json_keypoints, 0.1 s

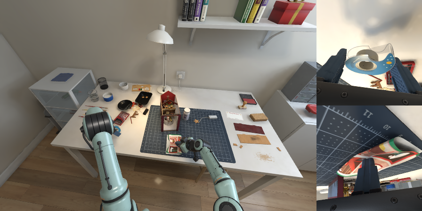R 391 355 21, -6 67 -74, -100 -10 -1, 0. L 93 679 64, 34 5 -94, -15 99 0, 82. Camera 6 65 820, 44 58 -69, 80 -61 0
{"right": {"points": [398.1, 275.1, 110.3, 400.8, 356.3, 21.4, 380.9, 354.4, 21.3]}, "left": {"points": [51.8, 672.9, 176.9, 85.4, 729.9, 64.5, 100.4, 628.6, 64.2]}}

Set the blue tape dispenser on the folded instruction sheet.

{"right": {"points": [397.8, 275.5, 109.5, 400.6, 356.5, 20.5, 380.4, 354.6, 20.3]}, "left": {"points": [100.0, 619.0, 179.7, 145.5, 661.5, 67.2, 137.2, 569.5, 67.0]}}
